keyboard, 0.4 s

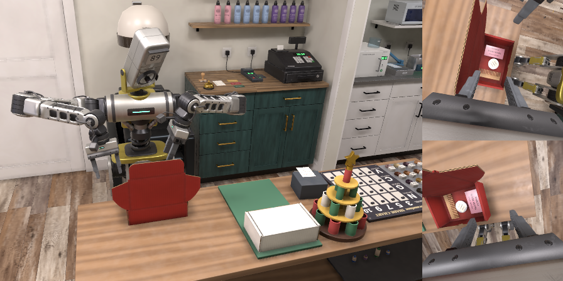R -358 723 1168, 18 97 -13, -95 14 -27, 70. L -137 647 1189, -35 93 -11, -29 0 96, 52. Base. Camera 906, 1 44 90, 100 -3 0

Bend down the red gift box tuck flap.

L> d18 r27 s53 k1 j3 x7
